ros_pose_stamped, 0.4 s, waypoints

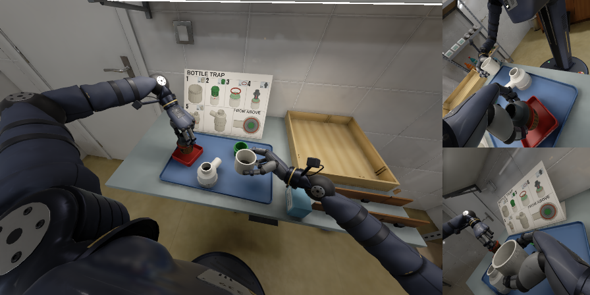R 434 103 122, -41 88 -24, 91 43 0, 61, tips 16 8 125, 24 83 125, 6 84 125, -10 42 56, -22 42 50. L 437 374 107, -1 -1 -100, 23 97 -1, 51, tips 15 -13 124, 24 -78 126, 6 -79 125, -10 -42 56, -22 -42 51. Camera 121 37 535, 60 31 -74, 46 -89 0
right_pose: {position: {x: 0.4340, y: 0.1033, z: 0.1219}, orientation: {x: -0.421, y: -0.665, z: -0.332, w: 0.520}}
right_gripper: {position: 0.0608}
right_thumb: {thumb_x: 0.0159, thumb_y: 0.0077, thumb_z: 0.1246}
right_index: {index_x: 0.0238, index_y: 0.0834, index_z: 0.1250}
right_middle: {middle_x: 0.0064, middle_y: 0.0837, middle_z: 0.1253}
right_ring: {ring_x: -0.0100, ring_y: 0.0424, ring_z: 0.0560}
right_little: {little_x: -0.0217, little_y: 0.0417, little_z: 0.0504}
left_pose: {position: {x: 0.4368, y: 0.3739, z: 0.1070}, orientation: {x: -0.116, y: -0.993, z: 0.004, w: 0.004}}
left_gripper: {position: 0.0507}
left_thumb: {thumb_x: 0.0147, thumb_y: -0.0130, thumb_z: 0.1240}
left_index: {index_x: 0.0235, index_y: -0.0779, index_z: 0.1256}
left_middle: {middle_x: 0.0059, middle_y: -0.0794, middle_z: 0.1253}
left_ring: {ring_x: -0.0104, ring_y: -0.0423, ring_z: 0.0560}
left_little: {little_x: -0.0218, little_y: -0.0415, little_z: 0.0508}

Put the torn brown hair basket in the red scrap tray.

right_pose: {position: {x: 0.4340, y: 0.1030, z: 0.1219}, orientation: {x: -0.422, y: -0.667, z: -0.330, w: 0.518}}
right_gripper: {position: 0.0466}
right_thumb: {thumb_x: 0.0186, thumb_y: 0.0418, thumb_z: 0.1185}
right_index: {index_x: 0.0220, index_y: 0.0656, index_z: 0.1223}
right_middle: {middle_x: 0.0057, middle_y: 0.0679, middle_z: 0.1214}
right_ring: {ring_x: -0.0103, ring_y: 0.0418, ring_z: 0.0564}
right_little: {little_x: -0.0209, little_y: 0.0408, little_z: 0.0511}
left_pose: {position: {x: 0.4373, y: 0.3742, z: 0.0769}, orientation: {x: -0.114, y: -0.994, z: 0.001, w: 0.001}}
left_gripper: {position: 0.0359}
left_thumb: {thumb_x: 0.0161, thumb_y: -0.0279, thumb_z: 0.1223}
left_index: {index_x: 0.0228, index_y: -0.0709, index_z: 0.1240}
left_middle: {middle_x: 0.0060, middle_y: -0.0711, middle_z: 0.1231}
left_ring: {ring_x: -0.0097, ring_y: -0.0417, ring_z: 0.0561}
left_little: {little_x: -0.0209, little_y: -0.0402, little_z: 0.0519}
